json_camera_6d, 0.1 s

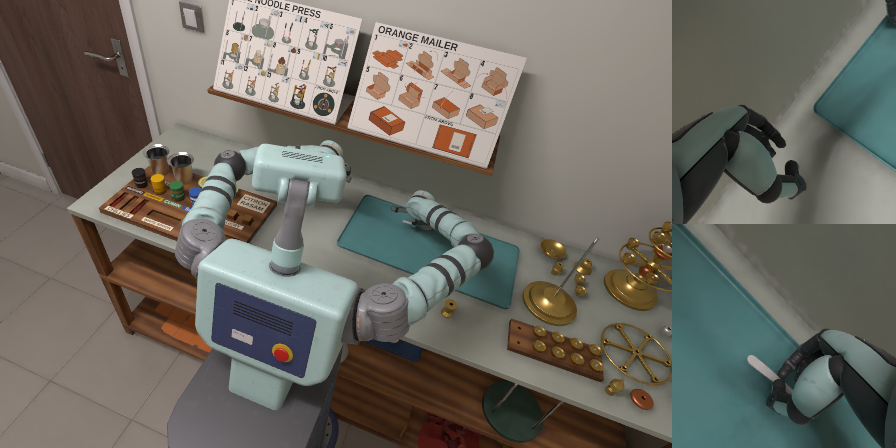R 276 2 1530, -9 70 71, 43 -61 66, 0, tips 14 29 91, 16 45 92, 5 36 58. L 17 -129 1483, -10 71 70, -50 57 -65, 11, tips 15 -23 91, 14 -56 92, 5 -37 62. Base. Camera 1056, 9 -71 -70
{"right": {"position": [0.276, 0.002, 1.530], "rotation": [-0.900, -0.359, 0.248, 0.428, -0.613, 0.664], "gripper": 0.000, "thumb": [0.014, 0.029, 0.091], "index": [0.016, 0.045, 0.092], "middle": [0.005, 0.036, 0.058]}, "left": {"position": [0.017, -0.129, 1.483], "rotation": [0.862, 0.415, -0.290, -0.496, 0.574, -0.651], "gripper": 0.011, "thumb": [0.015, -0.023, 0.091], "index": [0.014, -0.056, 0.092], "middle": [0.005, -0.037, 0.062]}, "base": [0.000, 0.000, 0.000]}

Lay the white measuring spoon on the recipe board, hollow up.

{"right": {"position": [0.274, -0.004, 1.523], "rotation": [-0.907, -0.349, 0.235, 0.412, -0.619, 0.669], "gripper": 0.000, "thumb": [0.015, 0.034, 0.089], "index": [0.017, 0.040, 0.090], "middle": [0.005, 0.036, 0.055]}, "left": {"position": [0.017, -0.129, 1.483], "rotation": [0.862, 0.415, -0.291, -0.496, 0.574, -0.651], "gripper": 0.011, "thumb": [0.015, -0.022, 0.091], "index": [0.014, -0.056, 0.092], "middle": [0.005, -0.037, 0.062]}, "base": [0.000, 0.000, 0.000]}
